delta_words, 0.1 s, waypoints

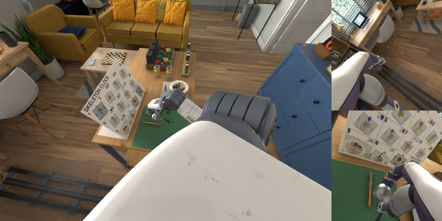R -56 608 390, 0 100 0, -83 0 55, 38, tips 16 19 124, 24 73 125, 6 73 125, -10 41 58, -22 41 52. L -477 244 113, 0 100 0, 78 0 -62, 96, tips 15 12 123, 21 -106 124, 4 -106 125, -13 -107 122, -28 -104 102. Base. Head -52 55. Camera 737, 0 82 57, 100 0 0

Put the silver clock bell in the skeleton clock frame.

R right 10 up 5 away 54 cw 1 close 14t500507499i500496499m500496499r500500500l501499501 L right 0 B500500500 E501500
